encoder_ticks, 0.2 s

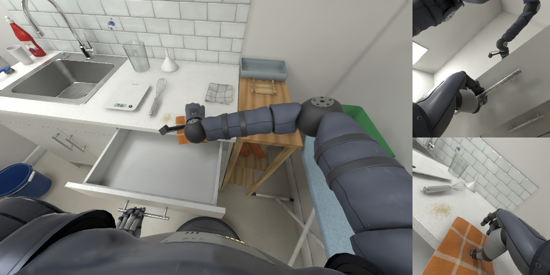R joints 82 2 -108 95 16 -75 101, 552 141 943, 41 11 -91, 88 23 42, 41, tips 15 8 124, 15 85 125, 7 43 74, -10 40 66, -21 39 59. L joints -29 47 -65 87 -125 -108 142, 177 271 802, 98 -1 -21, -21 1 -98, 0, tips 17 -42 123, 22 -51 124, 7 -47 124, -12 -52 121, -27 -58 109. Torso joints 719. Base. Head 9 54. Camera 123 12 1420, 57 9 -81, 15 -99 0
2986,2067,824,3134,2226,1193,3203,41,15,8,124,15,85,125,7,43,74,-10,40,66,-21,39,59,1722,2579,1303,3036,627,818,3662,0,17,-42,123,22,-51,124,7,-47,124,-12,-52,121,-27,-58,109,719,0,0,2048,2145,2667

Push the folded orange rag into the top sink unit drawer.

2992,2068,823,3145,2228,1185,3207,52,16,0,124,15,91,125,7,43,74,-10,40,66,-21,39,59,1719,2580,1302,3041,625,814,3661,0,21,-79,101,19,-31,113,5,-39,118,-12,-49,119,-27,-56,109,719,0,0,2048,2145,2667
